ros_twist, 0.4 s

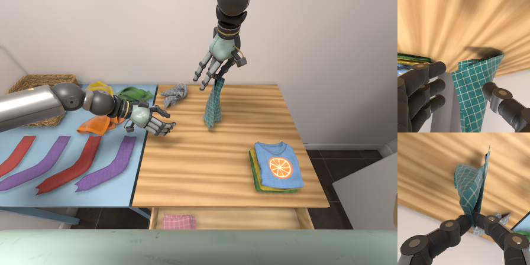R 627 -76 1100, 19 0 -98, -50 86 -9, 0, tips 0 0 140, 23 90 139, 0 15 148, -23 89 139. L 533 124 950, 20 -76 -62, 96 26 -1, 44, tips 0 32 145, 23 -30 147, 0 -30 147, -23 -30 147. Base. Head 0 54. Camera 128 2 1445, 58 0 -82, 0 -100 0

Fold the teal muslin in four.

right_twist: {linear: {x: -0.041, y: -0.004, z: 0.066}, angular: {x: -0.07, y: 0.01, z: 0.40}}
right_gripper: {position: 0.000}
right_thumb: {thumb_x: 0.000, thumb_y: 0.000, thumb_z: 0.000}
right_index: {index_x: 0.000, index_y: 0.000, index_z: 0.000}
right_middle: {middle_x: 0.000, middle_y: 0.000, middle_z: 0.000}
right_ring: {ring_x: 0.000, ring_y: 0.000, ring_z: 0.000}
left_twist: {linear: {x: 0.000, y: 0.000, z: 0.000}, angular: {x: 0.00, y: 0.00, z: 0.00}}
left_gripper: {position: 0.044}
left_thumb: {thumb_x: 0.000, thumb_y: 0.000, thumb_z: 0.000}
left_index: {index_x: 0.000, index_y: 0.000, index_z: 0.000}
left_middle: {middle_x: 0.000, middle_y: 0.000, middle_z: 0.000}
left_ring: {ring_x: 0.000, ring_y: 0.000, ring_z: 0.000}
cmd_vel: {linear: {x: 0.000, y: 0.000}, angular: {z: 0.000}}
head: {pan: 0.00, tilt: 0.00}
